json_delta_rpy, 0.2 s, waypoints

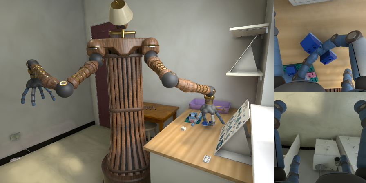R 230 -701 286, 0 0 -100, 98 17 0, 195, tips 0 -110 179, 109 0 179, 0 109 179, -109 0 179. L 358 658 31, 0 0 -100, 100 -2 0, 25, tips 0 22 162, 130 0 170, 0 -22 162, -130 0 170. Base. Camera 1487 -11 566, -98 8 -20, 9 100 -4

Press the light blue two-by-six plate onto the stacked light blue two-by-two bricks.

{"right": {"position": {"x": -0.4, "y": -0.3, "z": -0.1}, "rotation": {"roll": 0.1, "pitch": 0.0, "yaw": 0.0}}, "left": {"position": {"x": -42.0, "y": 2.9, "z": 29.4}, "rotation": {"roll": -0.4, "pitch": -0.2, "yaw": -5.5}, "grip": 0.05, "thumb": {"thumb_x": 0.0, "thumb_y": -2.4, "thumb_z": -1.4}, "index": {"index_x": -1.8, "index_y": 0.0, "index_z": 0.6}, "middle": {"middle_x": 0.0, "middle_y": 3.5, "middle_z": -2.0}, "ring": {"ring_x": -1.9, "ring_y": 0.0, "ring_z": -1.3}}, "base": {"forward": 0.1, "left": -0.1, "turn_left": 0.0}}
